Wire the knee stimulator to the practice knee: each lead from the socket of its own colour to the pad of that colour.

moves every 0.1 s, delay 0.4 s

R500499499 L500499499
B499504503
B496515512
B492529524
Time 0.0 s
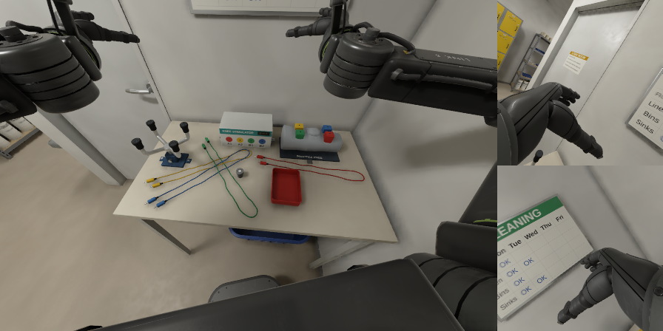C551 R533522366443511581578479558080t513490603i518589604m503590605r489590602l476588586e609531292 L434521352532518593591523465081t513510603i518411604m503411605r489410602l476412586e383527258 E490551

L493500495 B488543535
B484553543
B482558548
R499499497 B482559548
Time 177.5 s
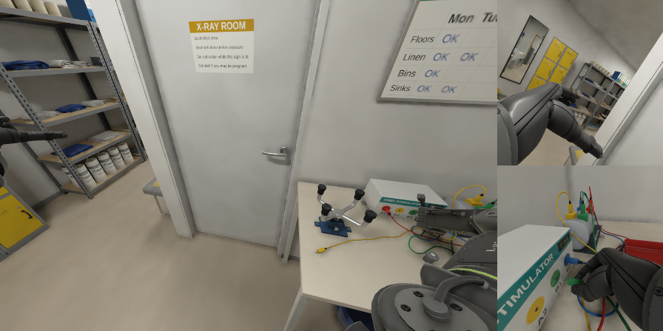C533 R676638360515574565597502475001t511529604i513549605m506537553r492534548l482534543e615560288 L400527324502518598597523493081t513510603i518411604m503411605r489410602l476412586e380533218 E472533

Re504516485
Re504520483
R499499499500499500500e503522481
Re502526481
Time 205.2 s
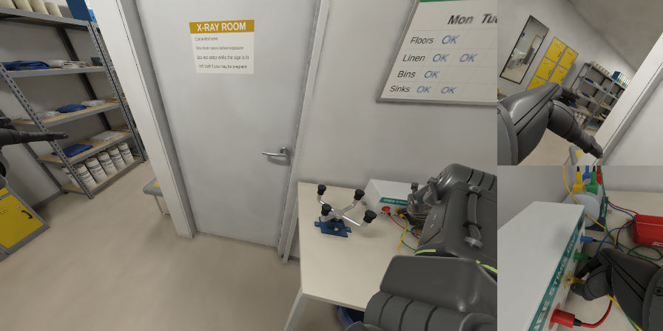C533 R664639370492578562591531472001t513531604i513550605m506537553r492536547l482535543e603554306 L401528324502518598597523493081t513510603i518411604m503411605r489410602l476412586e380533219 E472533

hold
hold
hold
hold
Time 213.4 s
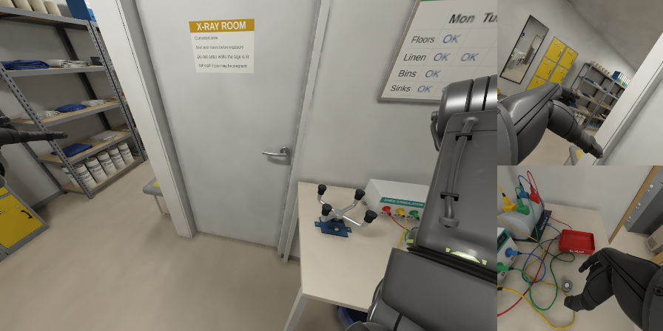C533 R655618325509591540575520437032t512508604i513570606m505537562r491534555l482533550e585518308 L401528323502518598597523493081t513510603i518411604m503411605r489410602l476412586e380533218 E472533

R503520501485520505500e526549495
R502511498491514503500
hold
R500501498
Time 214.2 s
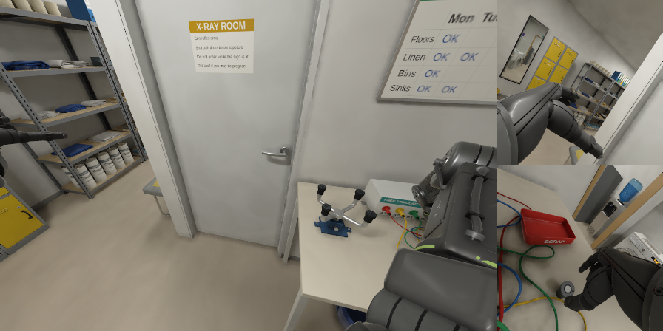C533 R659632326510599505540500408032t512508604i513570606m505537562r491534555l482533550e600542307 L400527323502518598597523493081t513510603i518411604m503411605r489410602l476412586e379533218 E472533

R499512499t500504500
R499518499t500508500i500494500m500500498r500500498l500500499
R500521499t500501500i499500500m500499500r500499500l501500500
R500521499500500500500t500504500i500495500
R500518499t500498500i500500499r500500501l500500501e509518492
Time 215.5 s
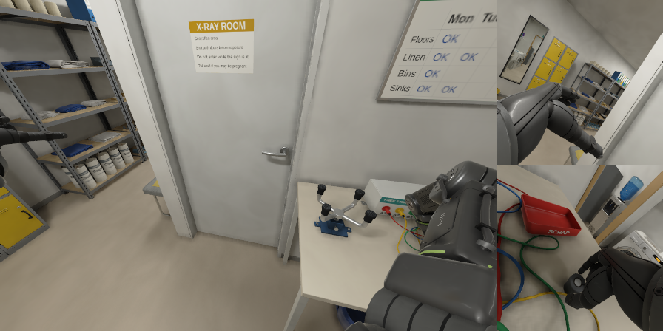C533 R659642327510599504540500408026t512512605i513567605m505536563r491534555l482533550e604551305 L400527323502518598597523493081t513510603i518411604m503411605r489410602l476412586e379533218 E472533

Rt500504500i500494500
Rt500502499i500496499
Rt501506498i501493498m500500498r500500498l501500498
Rm500500497
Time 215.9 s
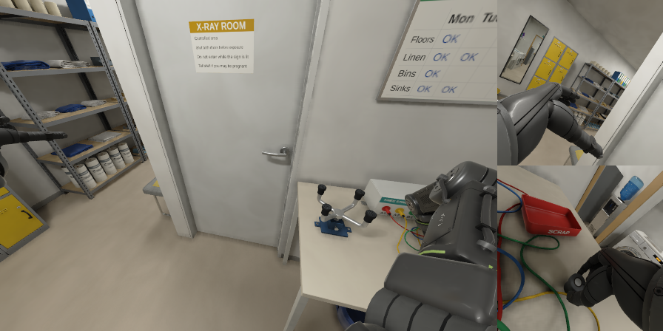C533 R659642327510599504540500408018t513518605i513560606m505536563r491534555l482533550e604551305 L400527323502518598597523493081t513510603i518411604m503411605r489410602l476412586e380533218 E472533

Rt501508499r500500498l501500498
Rt500507499m500500497r500500498l500500498
Rm500500497r500500498l500500498
hold
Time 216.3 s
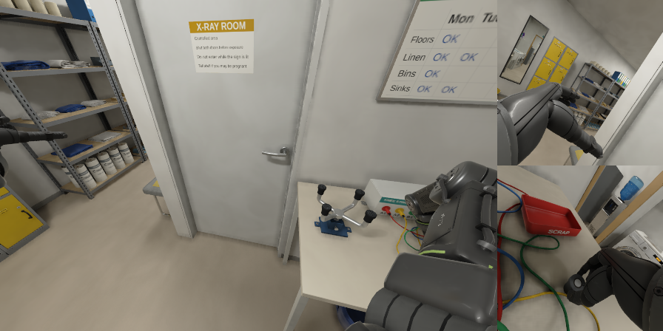C533 R659642327510599504540500408016t513518604i513558605m506536561r491534554l482533549e604551305 L400527323502518598597523493081t513510603i518411604m503411605r489410602l476412586e380533218 E472533

Rm500500498r500501498l500501498
hold
hold
R499497498
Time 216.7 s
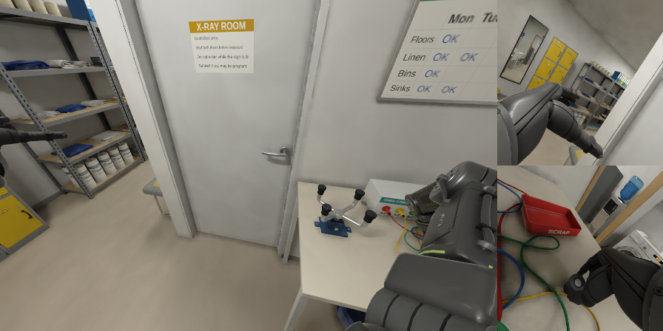C533 R659642327510599504540500408016t513519604i513559605m506536557r492534551l482534546e604551305 L400527323502518598597523493081t513510603i518411604m503411605r489410602l476412586e380533218 E472533

R499496498500499500500
R499495499500496500500
R499496499500492500500
R500497498500485500500
R500498498500478500500
R500498498500470500500
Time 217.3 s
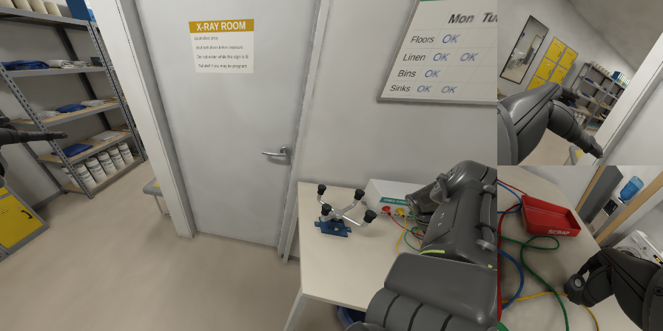C533 R659641327510599504541500409016t513519604i513559605m506536556r492535550l482534545e604550305 L400527323502518598597523493081t513510603i518411604m503411605r489410602l476412586e380533218 E472533

R500499497500464500500
R500498497500461500500
R500498498500459500500e484480510
R500498498500459500500
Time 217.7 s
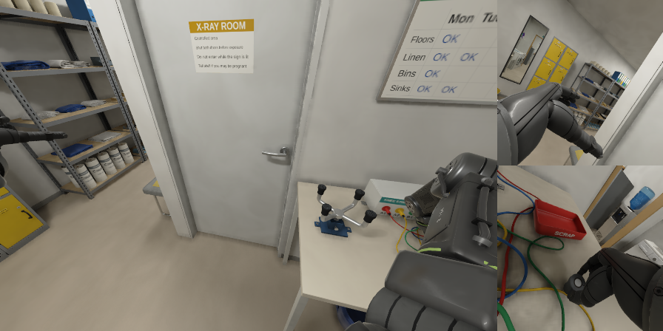C533 R659641327509599506558500418016t513519604i513559605m506536556r492535550l482534545e602545306 L400527323502518598597523493081t513510603i518411604m503411605r489410602l476412586e380533218 E472533

R500498499500460500500
R499499499500466500500
R499499499500474500500e478504520
R498499498500480501500e486504513
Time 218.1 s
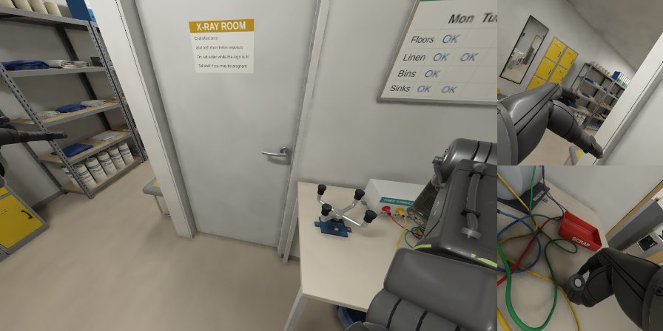C533 R660641327506599509586500450016t512519604i513559605m506536556r492535550l482534545e598539309 L401527323502518598597523493081t513510603i518411604m503411605r489410602l476412586e380533218 E472533

R498499497500484501500
R498500497500485501500
R499500497500482501500
R500500498500475500500
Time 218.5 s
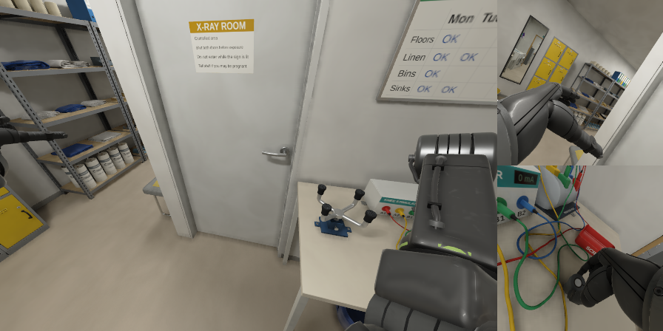C533 R660641327503599511598499480016t512519604i513559605m506536556r492535550l482534545e591539314 L401527323502518598597523493081t513510603i518411604m503411605r489410602l476412586e380533218 E472533

R500499499500468500500
R499500500501462500500e543496436
R499501501501459500500e541503432
R498502501501458500500
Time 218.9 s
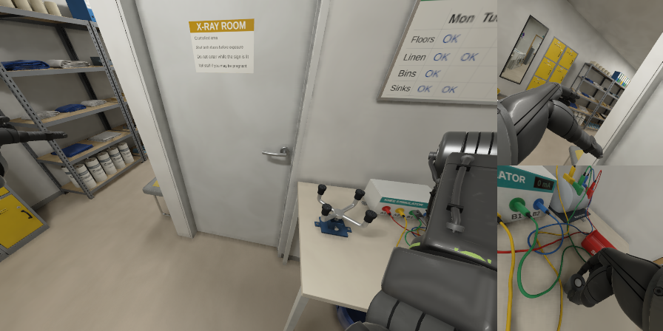C533 R660640326500599510600500498016t512519604i513559605m506536556r492535550l482534545e599534305 L401527323502518598597523493081t513510603i518411604m503411605r489410602l476412586e380533218 E472533

R498502500501457500500
R498501500500458500500
R498500499500458500500
R499501499500458500500
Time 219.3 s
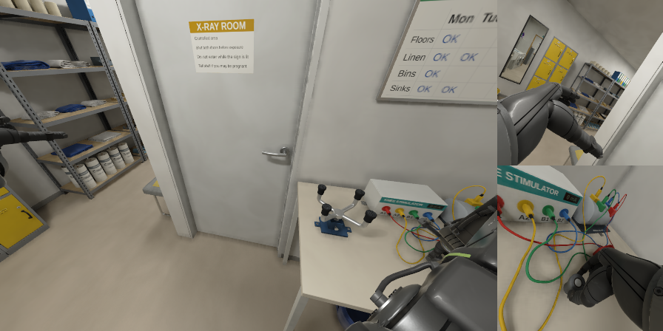C533 R660640327496599510592500538016t512519604i513559605m506536556r492535550l482534545e612534286 L401527324503518598597523493081t513510603i518411604m503411605r489410602l476412586e380533218 E472533

R499501498500458500500
R499501498500458500500
R499501498501459500500
R499500499501459500500
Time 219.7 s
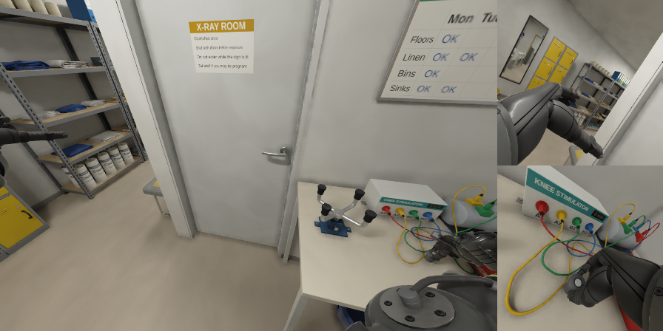C533 R659640327492599507566500575016t512519604i513559605m506536556r492535550l482534545e619541267 L400527324503518598597523493081t513510603i518411604m503411605r489410602l476412586e380533218 E472533

R499500500501458501500
R499499500500458500500
R498499500500459500500
R498498500500463500500
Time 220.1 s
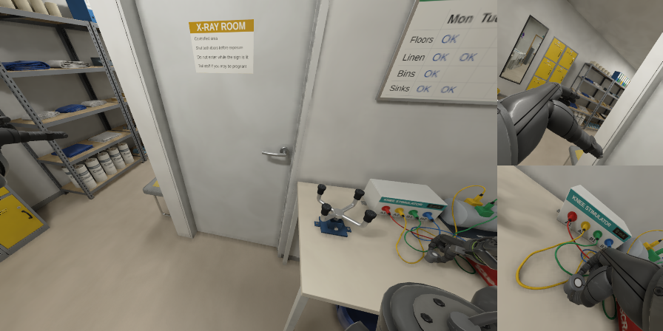C533 R659641327490599503528500596016t512519604i513559605m506536556r492535550l482534545e622555255 L400527324503518598597523493081t513510603i518411604m503411605r489410602l476412586e379533219 E472533

R498498500500468501500
R499498500501475501500
R499498500501483500500
R499499499500490500500
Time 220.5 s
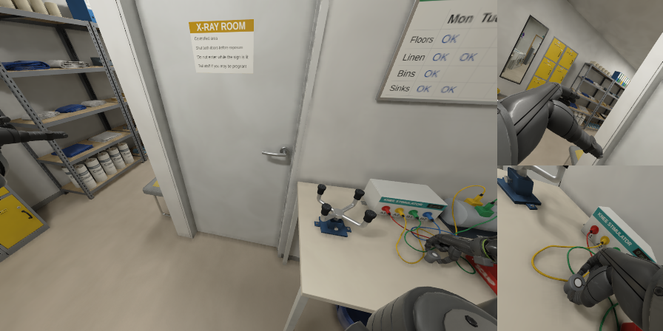C533 R659641327490599498485500599016t512519604i513559605m506536556r492535550l482534545e621566260 L400527324502518598597523493081t513510603i518411604m503411605r489410602l476412586e379533218 E472533

R499500499
R499501499
hold
R500501499
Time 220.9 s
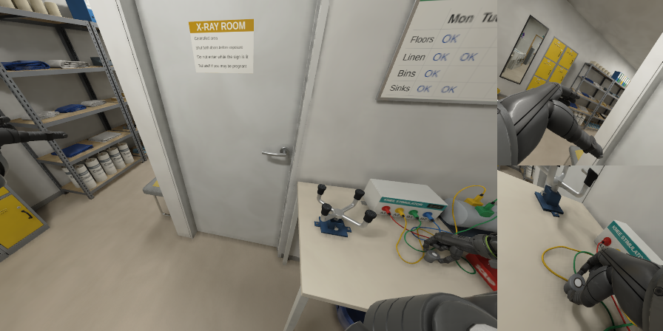C533 R659641327490599497463500593016t512519604i513559605m506536556r492535550l482534545e620570267 L400527324502518598597523493081t513510603i518411604m503411605r489410602l476412586e379533218 E472533

hold
hold
hold
R499499498t501505499
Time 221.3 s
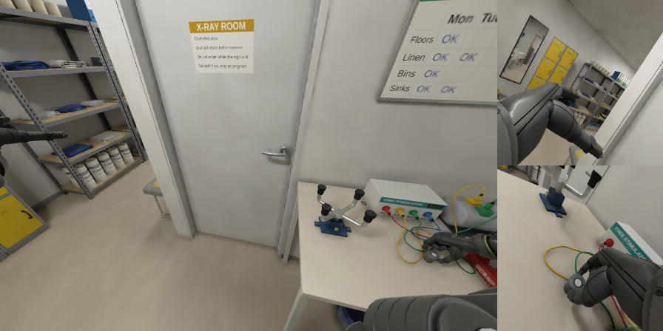C533 R659642327490599496462500592016t512519604i513559605m506536556r492535550l482534545e619571269 L400527324502518598597523493081t513510603i518411604m503411605r489410602l476412586e379533218 E472533

Rt500502500i500498500
Rt500499500i500501500
Rt500499500i500501500
Rt500498500i500502500
Rt500498500i500502500
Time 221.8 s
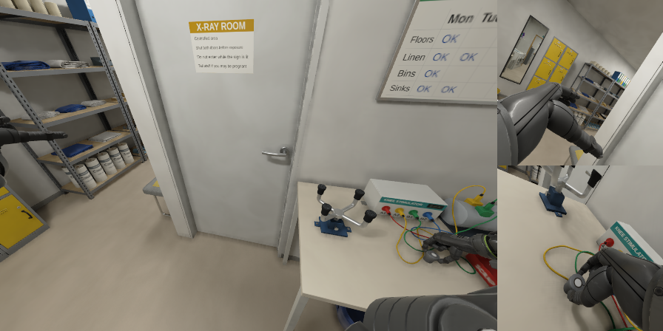C533 R659642327490599496462500592016t513518604i513559605m506536556r492535550l482534545e619571269 L400527324502518598597523493081t513510603i518411604m503411605r489410602l476412586e379533218 E472533

Rt500496500i500505500
Rt500492500i500509500m500500503r500500502l500500501
Rm500500504r500499503
Rm500500505r500498503l500500501
Rr500499503l500500501
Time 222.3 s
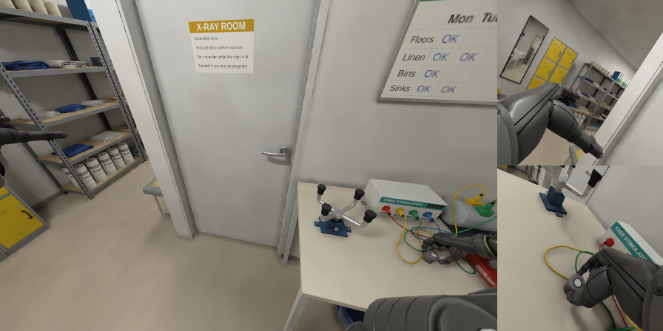C533 R659642327490599496462500592020t512516604i513562605m506536556r492535550l482534545e619571269 L400527324502518598597523493081t513510603i518411604m503411605r489410602l476412586e379533218 E472533

Rl500500501
Rl500500501
Rr500501501l500500501
Rl500500501
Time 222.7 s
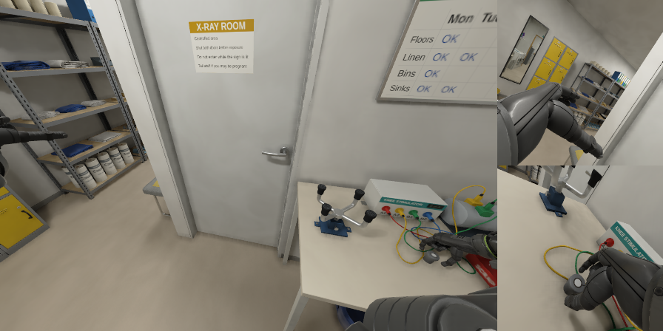C533 R659642327490599496462500592031t512509604i513570605m506536561r492533553l482534546e619571269 L400527324502518598597523493081t513510603i518411604m503411605r489410602l476412586e379533218 E472533

R499491499m500500501l501499503
R499480498
R497465496l500500501
R494451493l500499500
R489442489e506460462
R483437485
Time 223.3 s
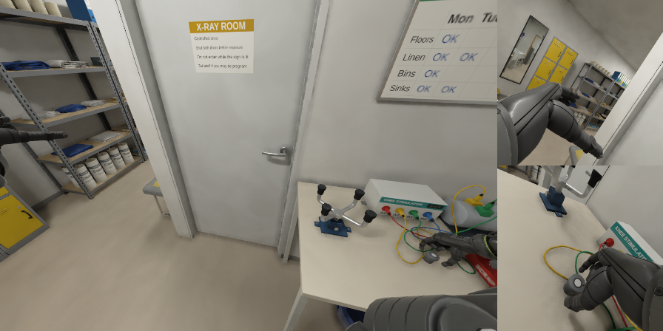C533 R659641327490599496462500592032t512508604i513570605m506536562r492534555l482533549e620570268 L400527324502518598597523493081t513510603i518411604m503411605r489410602l476412586e379533218 E472533

R478438481
R474442478l500501500
R474450477
R476459479
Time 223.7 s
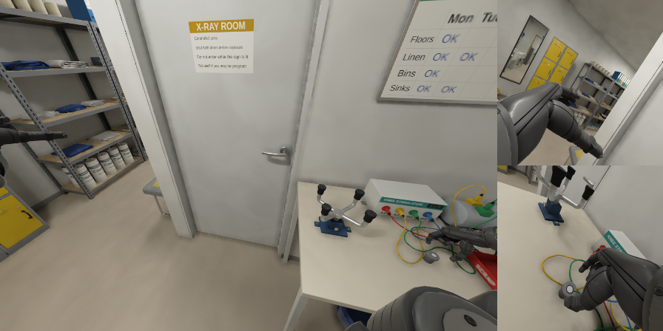C533 R657627325490599496462500592032t512508604i513570605m506536563r492534555l482532550e622558258 L400527324502518598597523493081t513510603i518411604m503411605r489410602l476412586e379533218 E472533

R482472484
hold
hold
hold
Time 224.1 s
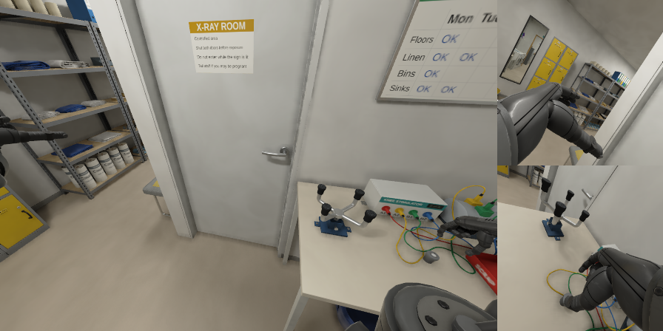C533 R650610319491600496462501592032t512508604i513570605m506536563r492534555l482533550e620546245 L400527324502518598597523493081t513510603i518411604m503411605r489410602l476412586e380533219 E472533

hold
hold
hold
hold
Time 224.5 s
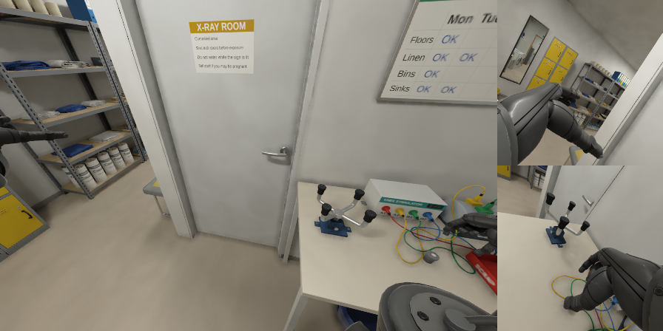C533 R647605316491599496462500592032t512508604i513570605m506536563r492534555l482533550e619543242 L400527324502518598597523493081t513510603i518411604m503411605r489410602l476412586e380533219 E472533

hold
hold
hold
hold
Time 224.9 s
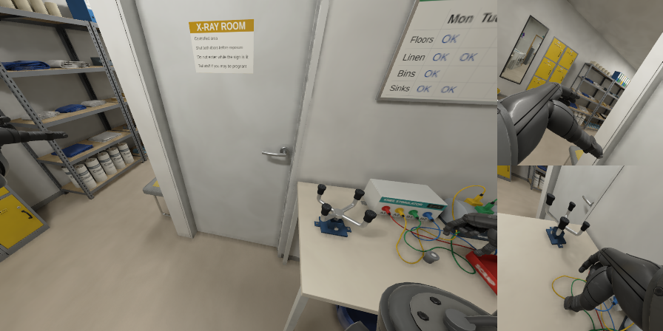C533 R647605316490599496462500592032t512508604i513570605m506536563r492534555l482533550e619543241 L400527324502518598597523493081t513510603i518411604m503411605r489410602l476412586e380533219 E472533

hold
hold
hold
hold
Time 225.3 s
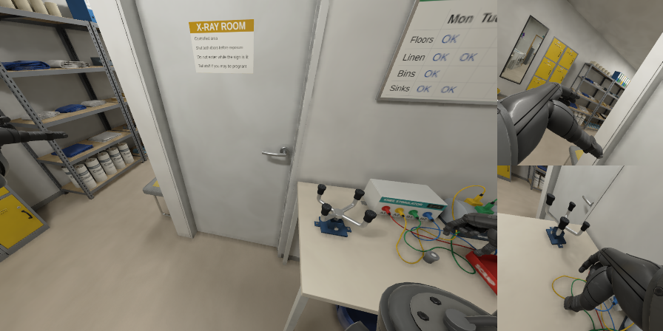C533 R647605316490599496462500592032t512508604i513570605m506536563r492534555l482533550e619543241 L400527324502518598597523493081t513510603i518411604m503411605r489410602l476412586e380533219 E472533

done
